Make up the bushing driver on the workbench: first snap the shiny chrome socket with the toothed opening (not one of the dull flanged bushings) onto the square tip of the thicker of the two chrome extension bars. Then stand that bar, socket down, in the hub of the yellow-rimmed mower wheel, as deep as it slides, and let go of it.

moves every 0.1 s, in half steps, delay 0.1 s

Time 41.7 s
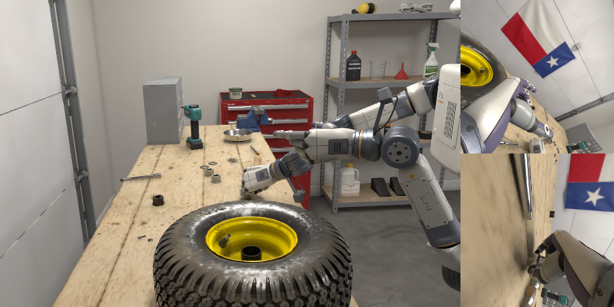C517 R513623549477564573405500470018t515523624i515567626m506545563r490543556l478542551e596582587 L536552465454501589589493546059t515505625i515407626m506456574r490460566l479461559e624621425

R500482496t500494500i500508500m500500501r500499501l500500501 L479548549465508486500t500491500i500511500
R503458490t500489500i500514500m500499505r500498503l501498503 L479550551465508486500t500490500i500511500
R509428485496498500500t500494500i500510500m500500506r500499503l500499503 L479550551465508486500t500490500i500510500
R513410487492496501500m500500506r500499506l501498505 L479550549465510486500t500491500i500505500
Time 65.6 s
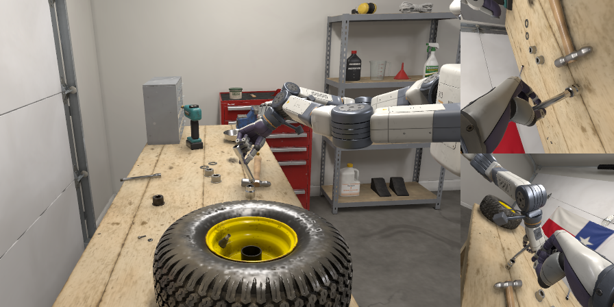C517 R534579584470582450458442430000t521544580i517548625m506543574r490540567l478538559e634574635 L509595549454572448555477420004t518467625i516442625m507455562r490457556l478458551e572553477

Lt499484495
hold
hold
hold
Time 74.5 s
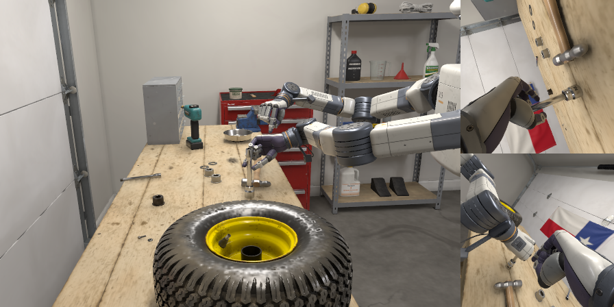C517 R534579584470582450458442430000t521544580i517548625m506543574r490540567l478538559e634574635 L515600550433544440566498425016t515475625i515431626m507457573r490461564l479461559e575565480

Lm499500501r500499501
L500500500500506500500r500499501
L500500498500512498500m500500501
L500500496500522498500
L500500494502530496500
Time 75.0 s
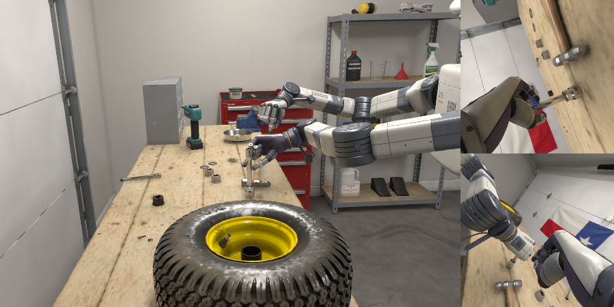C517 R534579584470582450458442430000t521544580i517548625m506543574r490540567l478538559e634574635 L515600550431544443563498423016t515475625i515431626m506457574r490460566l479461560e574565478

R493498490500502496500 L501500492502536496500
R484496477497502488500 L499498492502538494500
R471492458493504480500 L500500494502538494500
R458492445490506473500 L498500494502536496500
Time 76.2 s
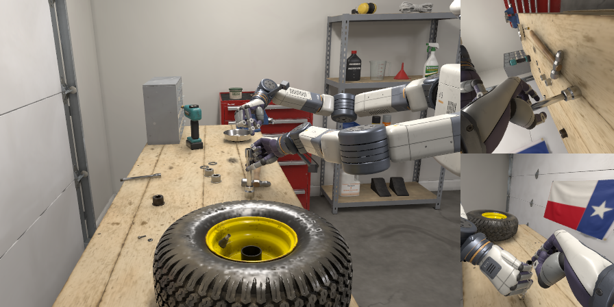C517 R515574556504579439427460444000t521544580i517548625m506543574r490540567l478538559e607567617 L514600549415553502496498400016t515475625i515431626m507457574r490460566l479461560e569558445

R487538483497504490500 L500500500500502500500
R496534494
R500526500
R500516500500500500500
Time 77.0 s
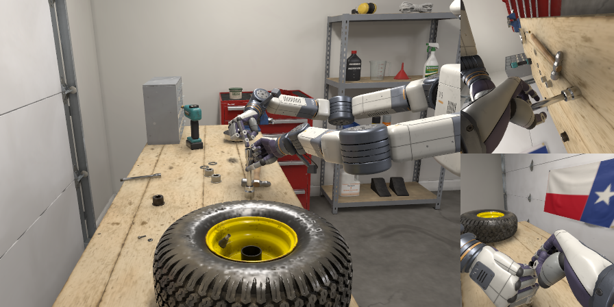C517 R512582550509577437422466447000t521544580i517548625m506543574r490540567l478538559e603569611 L514600549415553505494498400016t515475625i515431626m507457574r490460566l479461560e569557444

hold
R502502502 L502500504
R506504504 L504500506
R506510504
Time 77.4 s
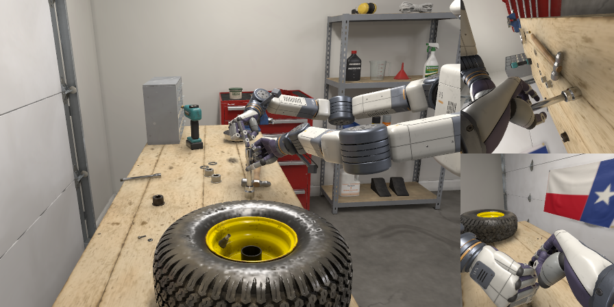C517 R512583551509577437422466447000t521544580i517548625m506543574r490540567l478538559e603569612 L514600549415553505494498400016t515475625i515431626m507457574r490460566l479461560e569557444

R502514502
R500516500
R500514500
R500514500
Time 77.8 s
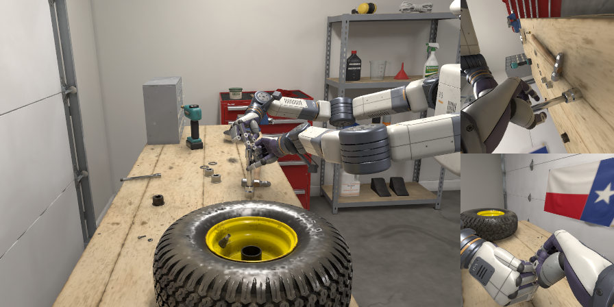C517 R513585551509577437422466447000t521544580i517548625m506543574r490540567l478538559e604570612 L514600550415553505494498400016t515475625i515431626m507457574r490460566l479461560e569557445

R500518500
R500520500
R498524500 L498502502
R498528500
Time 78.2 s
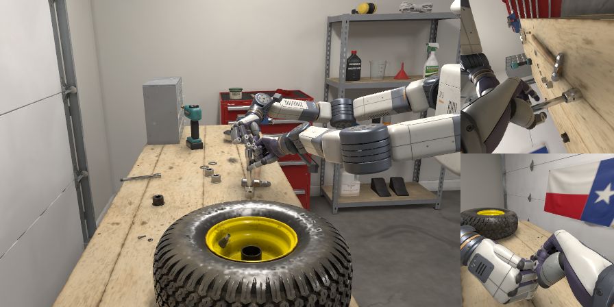C517 R513586551509577436423465447000t521544580i517548625m506543574r490540567l478538559e605572612 L515600550415553505494498400016t515475625i515431626m507457574r490460566l479461560e569557444

R498532500
R498536500
R498540498
hold
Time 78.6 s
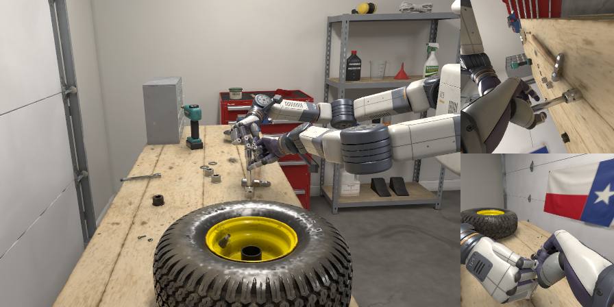C517 R513587551508576436423464448000t521544580i517548625m506543574r490540567l478538559e605572612 L515600550415552505494499400016t515475625i515431626m507457574r490460566l479461560e569558445

hold
Ri500499500 Ll501500500
hold
hold
hold
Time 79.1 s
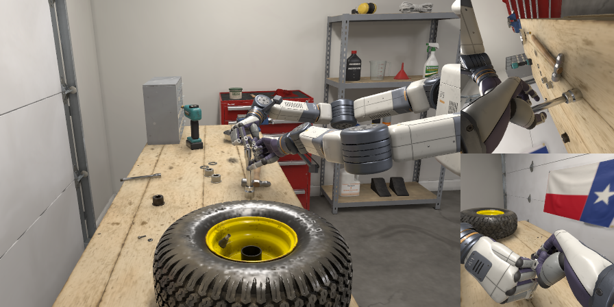C517 R513588551508576436423464448000t521544580i517549625m506543574r490540567l478538559e605573611 L515600550415552505494499400016t515475625i515431626m507457574r490460566l479461560e569558445

hold
Ri500497499 L490504501
L488506503
Ll500499500
Ri500497499 L494506502
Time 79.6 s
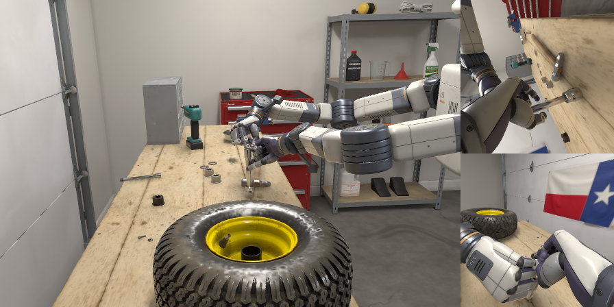C517 R513588551508576436423464448000t521544580i517549625m506543574r490540567l478538559e605573611 L514600550415552505494499400016t515475625i515431626m507457574r490460566l479461559e569558445

R500536498
hold
Ll500500501
hold
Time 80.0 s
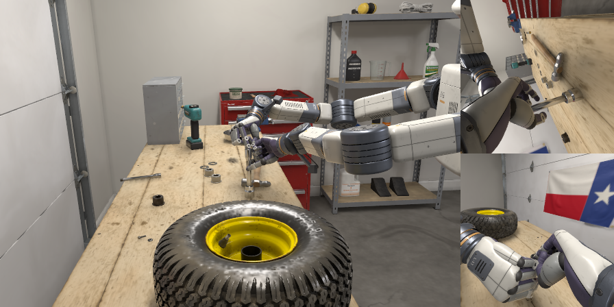C517 R513588551508577436423464447000t521544580i517547624m506543574r490540567l478538559e605573611 L515600550415552505494499400016t515475625i515431626m507457574r490460566l479460559e569558445

Ri500499500 Lt500494500i501507500
R498530500i500499500
R498524498i500501500 L492504501t500494500i501507500
R498518498 Lt500495500i500507500
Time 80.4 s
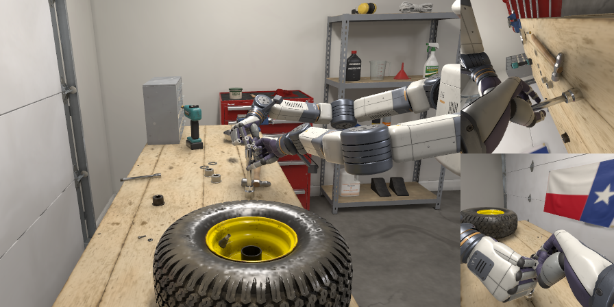C517 R513588551508577436423464447000t521544580i517547624m506543574r490540567l478538559e605573611 L514600550415552505494499400008t515470625i516437626m507457574r490460566l479461560e569558445

R500514498 L494504500t500495500i500507500
R500512498 Lt500499499i500503499
Ri501496499 Lt500492497i501509496m500500499r500500499l500500499
Lt502485495i503515494m500500497r500500497l500500497
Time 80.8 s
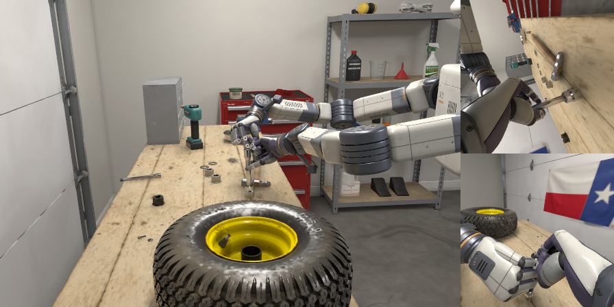C517 R513587551508577437423465447000t521544580i517550625m506543574r490540567l478538559e605572612 L514601550415552505494499400005t515468625i515440626m506457574r490460566l479461560e569558445

Rt500500501i500497499 Lt502481493i504519492
Lm500500497r500500497l501500497
Lt501483494m500500497r500500497
Lm500500497l500500498
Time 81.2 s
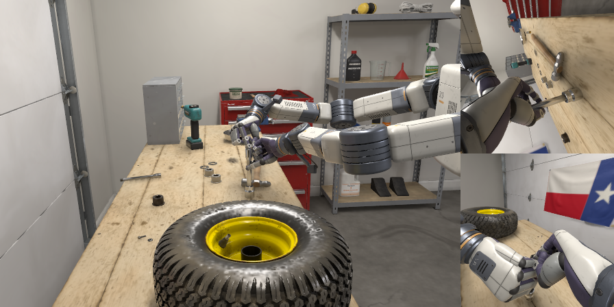C517 R513587551509577437423465447000t521544581i518545624m506543574r490540567l478538559e605572612 L514600550415552505494499400002t516465624i518441626m507457571r491460563l479461556e569558445

Lm500500497r500500497l500500498
Rt500501500
R500510500i499502501 Lm500500497r500500497l500499498
R500506500
R500502500i499503501 Lt501483494m500500497r499499498l500499498
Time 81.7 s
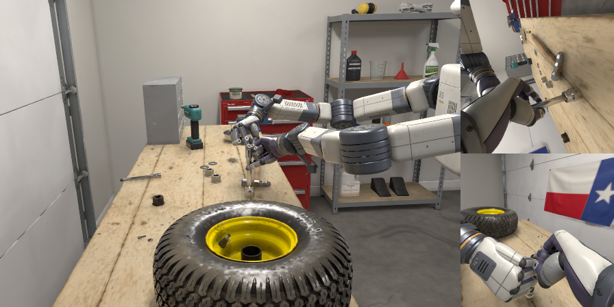C517 R513587551509577437423465447000t521544581i517547624m506543574r490540567l478538559e605572612 L514600550415553505494499400002t516466624i518441625m507456566r491460559l479460553e569558445

R502498500
R504488502
R504470506 Lm500499498r500499499l500499499
R509448519
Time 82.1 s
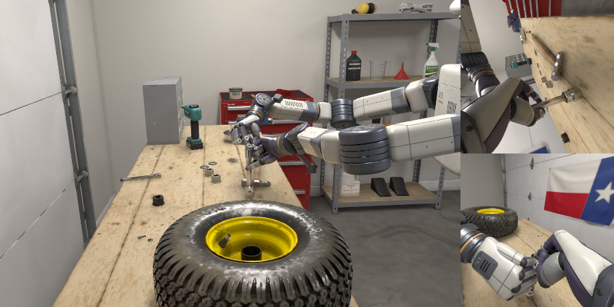C517 R514587552509577437422466447000t521545581i517549625m506543574r490540567l478538559e605572612 L514601550415553505494499400002t516466624i518442625m507456564r490459557l479459552e569558445

R519434539e514468531
R528446560t500499500i500499500e525472540 L500490502t502482494m500499500r500498499
R535466578e535484544 L500470502
R538484586e541494543 L497444490
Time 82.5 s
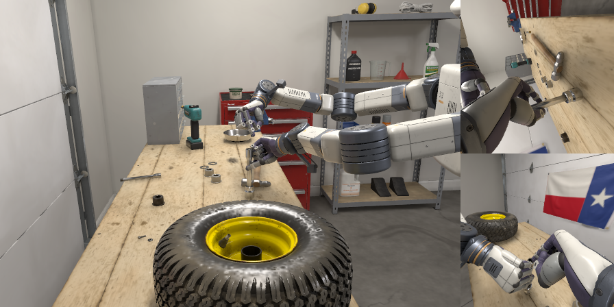C517 R518575560509577437422466447000t521544581i517548625m506543574r490540567l478538559e608567618 L514600550415553504494498400003t517466624i519442625m507455563r490458556l478458551e569557445

R542488587e543494543 L498422466500500498500
R539488576e538494536 L498418438
R532490558 L497428416500498498500
R518496537 L494442404500498498500
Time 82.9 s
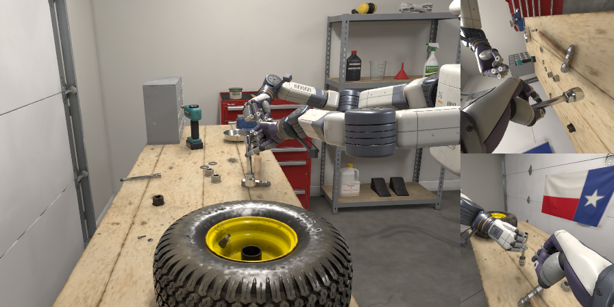C517 R526572577509577437422466447000t521544581i517548625m506543574r490540567l478538559e616565627 L513585542416554504494498400003t517466624i519442625m507455563r490457556l478458551e569547438

R507498516 L492448402500498496500
R500500504 L490448404500498496500
L492448406500498496500
L494448406500498498500
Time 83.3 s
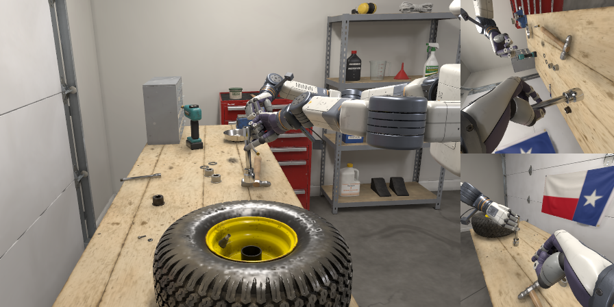C517 R527572580509577437422466447000t521544581i517548625m506543574r490540567l478538559e619565628 L512576524417555503495498400003t517466624i519442625m507455563r490457556l478458551e574538421

L494446404500498498500
L494448404498498496500e548458433
L494448404500496496500t502482493e550460439
L494450404500496496500
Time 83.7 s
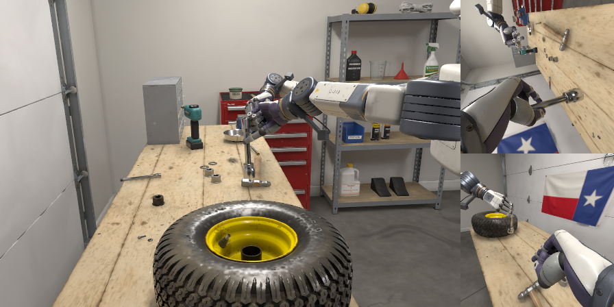C517 R527572580509577437422466447000t521544581i517548625m506543574r490540567l478538559e618565628 L510565502418557502496498400003t517466624i519442625m507455563r490457556l478458551e582530406

L494450404
L492454402500498496500
L491464398500498494500
L491476396500496494500
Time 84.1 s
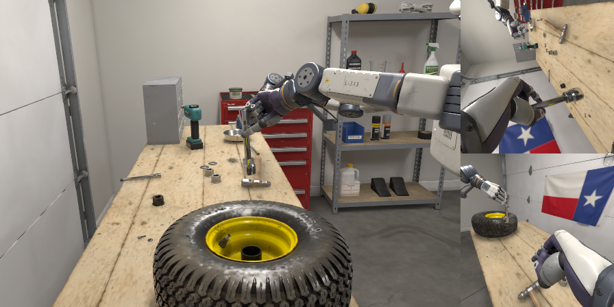C517 R527572580509577437422466447000t521544581i517548625m506543574r490540567l478538559e618565628 L508555482420559500498499400003t517466624i519442625m507455563r490457556l478458551e593526394

L493488394500496494500e545514457
L493494392500496494500e544516461
L493496394500496494500e540520465
L491498394500496494500e538518469
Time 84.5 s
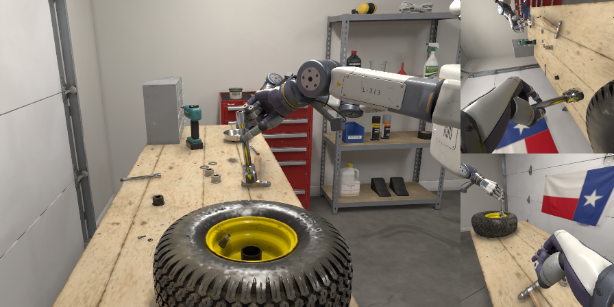C517 R527572580509577437422466447000t521544581i517548625m506543574r490540567l478538559e618565628 L507553460422563499501499400003t517466624i519442625m507455563r490457556l478458551e602530384

L491500392497496492500
L491496392498496494500
L493496394500496494500
L493502394500496494500t503482494i500518493
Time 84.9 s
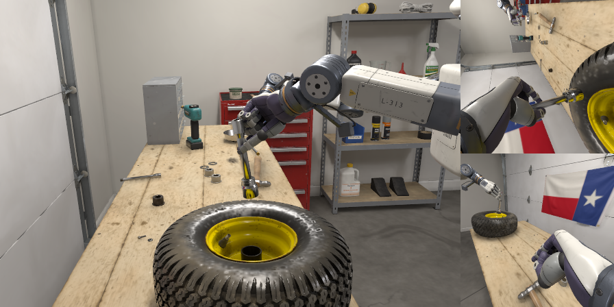C517 R527572580509577437422466447000t521544581i517548625m506543574r490540567l478538559e618565628 L505553438425566496503498400003t517466624i519442625m507455563r490457556l478458551e609533379

L493510398499496492500
L494524414500496494500
L496546440500496496500e510506493
L498556464t499483494i503517493
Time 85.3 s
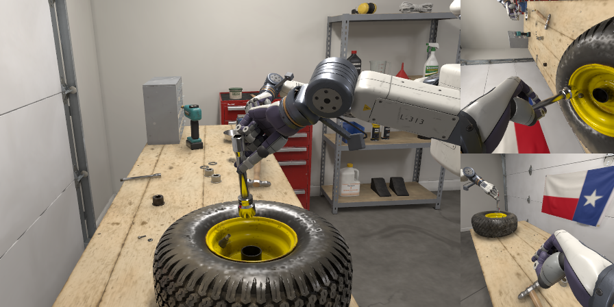C517 R527572580509577437422466447000t521544581i517548625m506543574r490540567l478538559e618565628 L503557418428569495506498400002t520465624i516442625m507455563r490457556l478458551e613537376

L499550482500498498500
L501538492
L502524498
L502510500t497483494
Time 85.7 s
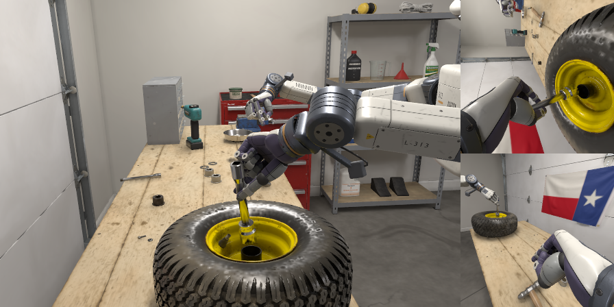C517 R527572580509577437422466447000t521544581i517548625m506543574r490540567l478538559e618565628 L503567414429570494507498400002t520465624i516442625m507455563r490457556l478458551e615539375

L502504500
hold
hold
hold
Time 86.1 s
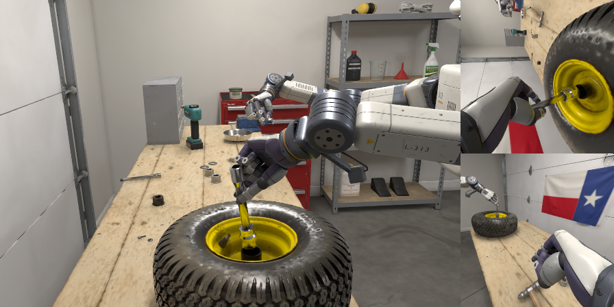C517 R527572580509577437422466447000t521544581i517548625m506543574r490540567l478538559e618565628 L503569414429570494507498400002t518465624i516442625m507455563r490457556l478458551e615539375

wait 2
L504494502
L506492502t497483494i503518493
hold
L504496500
hold
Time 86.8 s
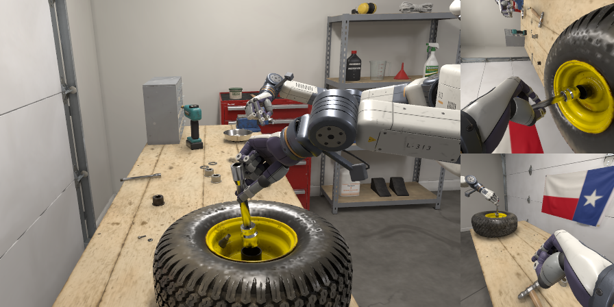C517 R527572580509577437422466447000t521544581i517548625m506543574r490540567l478538559e618565628 L504568414429570494507498400002t518466624i516442625m507455563r490457556l478458551e615539375

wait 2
L498508504494502494500
L497516508489502491500
L497516508490502493500
L498510506t497483494
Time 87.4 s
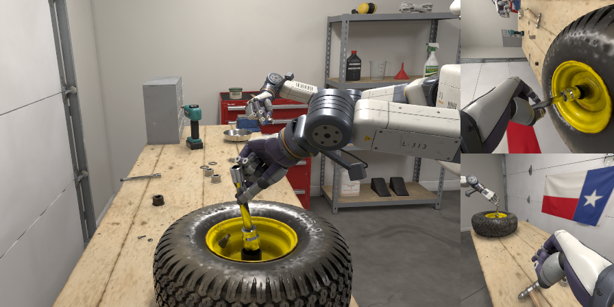C517 R527572580509577437422466447000t521544581i517548625m506543574r490540567l478538559e618565628 L503570415431572492506494400002t517466624i516442625m507455563r490457556l478458551e614539376

L500506500
L498502498
L496500498
L494498500
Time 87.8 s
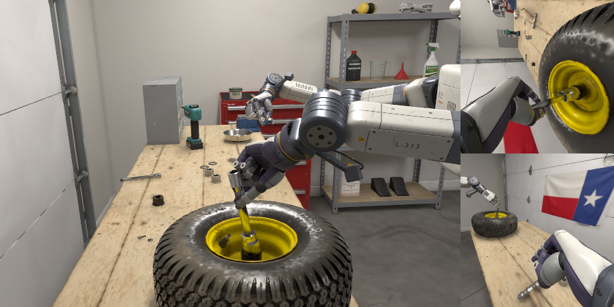C517 R527572580509577437422466447000t521544581i517548625m506543574r490540567l478538559e618565628 L503572415432573490505492400002t517466624i516442625m507455563r490457556l478458551e613539376

L498502502500500502500
L502502502500500504500
L510504501499500508500
L514504499499500512500
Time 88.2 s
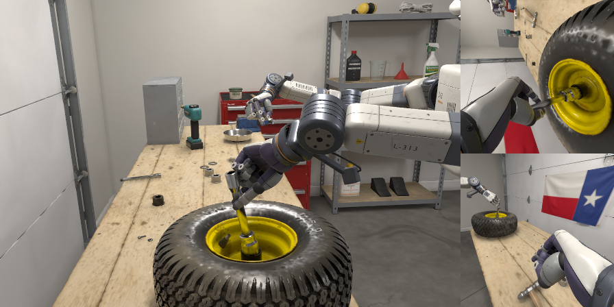C517 R527572580509577437422466447000t521544581i517548625m506543574r490540567l478538559e618565628 L502572415431572491505492400002t516466624i516442625m507455563r490457556l478458551e612539376

L520508501499500516500
L522506503499500518500
L522506503499500520500
L520504501499500518500
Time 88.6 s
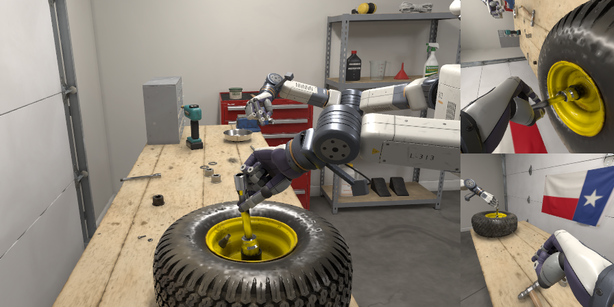C517 R527572580509577437422466447000t521544581i517548625m506543574r490540567l478538559e618565628 L505574415424564490506492401002t516466624i516442625m507455563r490457556l478458551e619541373

L514504501
hold
hold
hold
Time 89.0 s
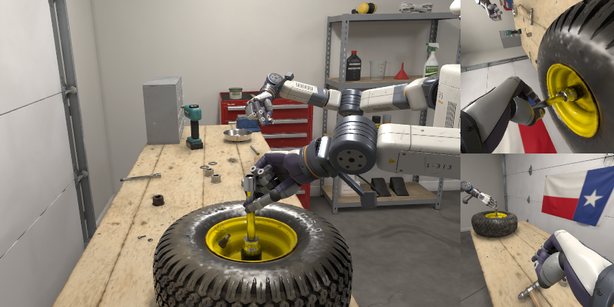C517 R527572580509577437422466447000t521544581i517548625m506543574r490540567l478538559e618565628 L508574415419558490507492401002t516466624i516442625m507455563r490457556l478458551e623543371

hold
Lt497483494
L504500498500500504500
L508504497498500506500
L510506497
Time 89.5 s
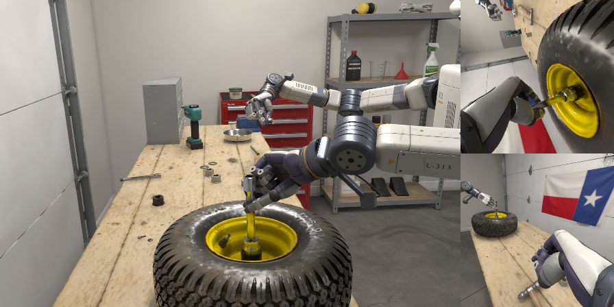C517 R527572580509577437422466447000t521544581i517548625m506543574r490540567l478538559e618565628 L508575415419557490507492401002t515466624i516442625m507455563r490457556l478458551e624543371

L506508498
L502510498
L502512500
L502510500
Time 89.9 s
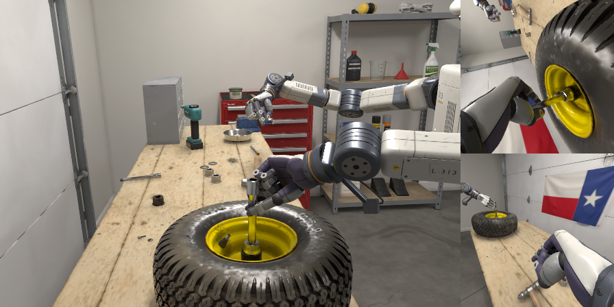C517 R527572580509577437422466447000t521544581i517548625m506543574r490540567l478538559e618565628 L509576415418556489507492401002t515466624i516442625m507455563r490457556l478458551e625543371

L502510500
L502510500
L502510500
L502510500
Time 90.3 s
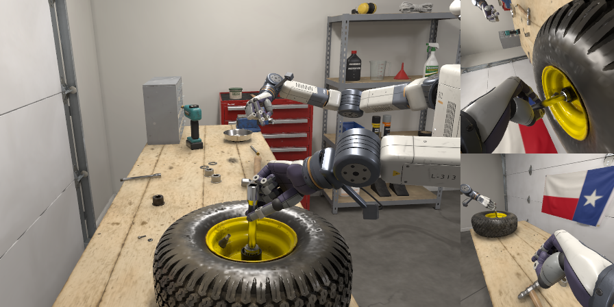C517 R527572580509577437422466447000t521544581i517548625m506543574r490540567l478538559e618565628 L509579415418556489507492401002t515466624i516442625m507455563r490457556l478458551e625544371

L500512500
L500512500
L502510500
L502510500
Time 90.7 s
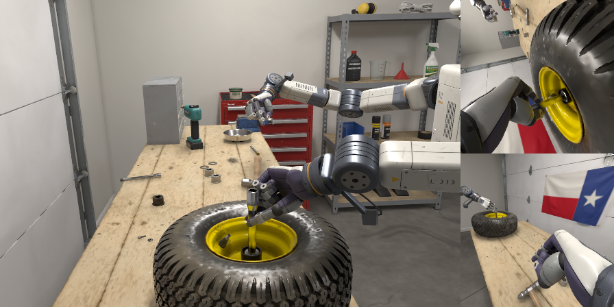C517 R527572580509577437422466447000t521544581i517548625m506543574r490540567l478538559e618565628 L508582415418556489507492401002t515466624i516442625m507455563r490457556l478458551e625544371

L502510500
L502510500
L502506500
L502506500
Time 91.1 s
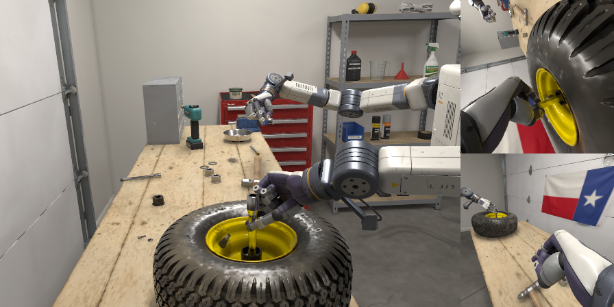C517 R527572580509577437422466447000t521544581i517548625m506543574r490540567l478538559e618565628 L509584415418556489507492401002t515466624i516442625m507455563r490457556l478458551e625545371

L502504500
L502504500
L500498500
hold
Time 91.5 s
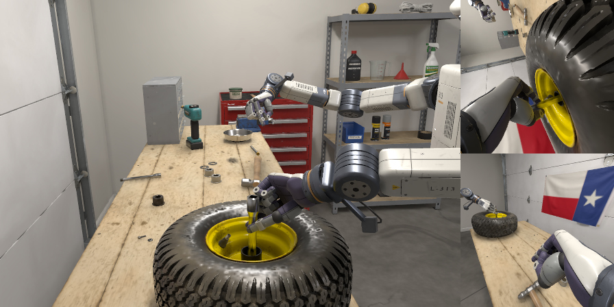C517 R527572580509577437422466447000t521544581i517548625m506543574r490540567l478538559e618565628 L509585415418556489507492401002t514466624i516442625m507455563r490457556l478458551e625545371

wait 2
L502498500
hold
Lt500490497i502510497
Lt500499500i500501500
Lt500502500i500498500
Lt500504500i500496500
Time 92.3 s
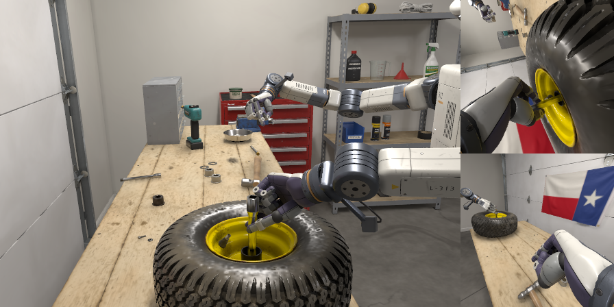C517 R527572580509577437422466447000t521544581i517548625m506543574r490540567l478538559e618565628 L509584415418556489507492401003t515466624i516441626m507455563r490457556l478458551e625545371

Lt500509500i500491500m500500502r500501502l500501501
Lt500517500i499482500m500502504r500502504l500502504
L500502500t500514500i499486500m500502508r500501503l501503504
Lm500500506r500501506l501501505
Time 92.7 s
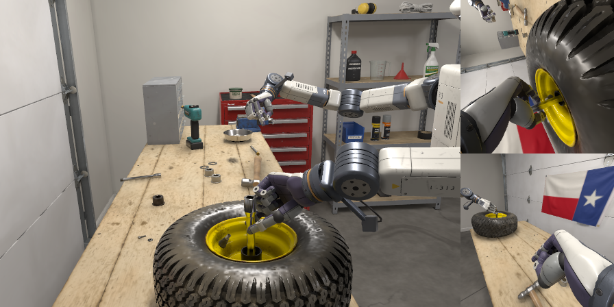C517 R527572580509577437422466447000t521544581i517548625m506543574r490540567l478538559e618565628 L509584415418556489507491401018t515476625i515431626m507455565r490458558l478459552e625545371

Lm500500506
Ll500500503
Lm500500503r500500502
Lr500500502l500500502
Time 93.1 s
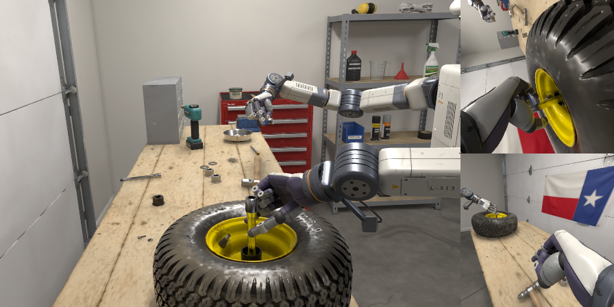C517 R527572580509577437422466447000t521544581i517548625m506543574r490540567l478538559e618565628 L509584415418556489507491401030t514485624i515423626m507456573r490459564l479461558e625545371

hold
hold
Lr500501501
hold
L510498501
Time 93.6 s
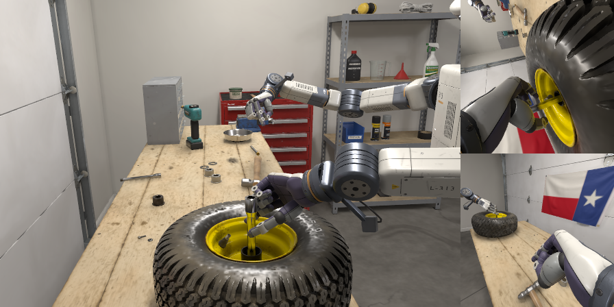C517 R527572580509577437422466447000t521544581i517548625m506543574r490540567l478538559e618565628 L509585415418556489507491401030t514485624i515423626m507456574r490460566l478461559e625545371

L530494502
L552482505
L575462509
L585444511
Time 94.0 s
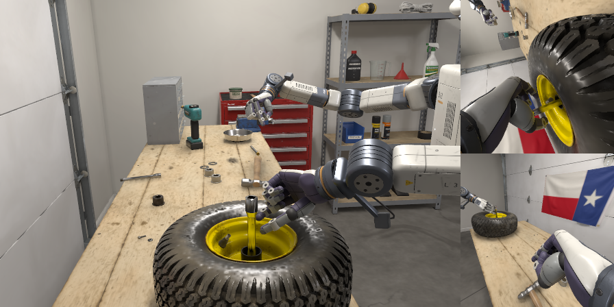C517 R527572580509577437422466447000t521544581i517548625m506543574r490540567l478538559e618565628 L516582416418556489507491401030t514485624i515423626m507456574r490460566l479461559e630545369

L583430511
L575422509
L571420509
L565426508
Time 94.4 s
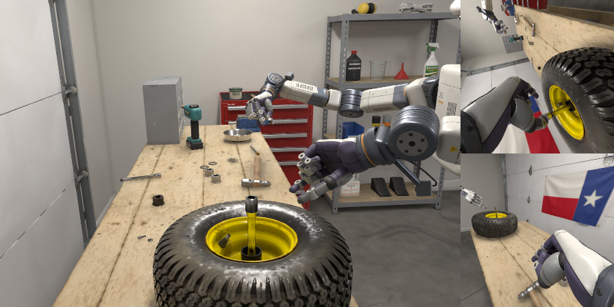C517 R527572580509577437422466447000t521544581i517548625m506543574r490540567l478538559e618565628 L533568418418556489507491401030t514485624i515423626m507456574r490460566l479461559e644546366

L553442507
L534462504
L514484503
hold
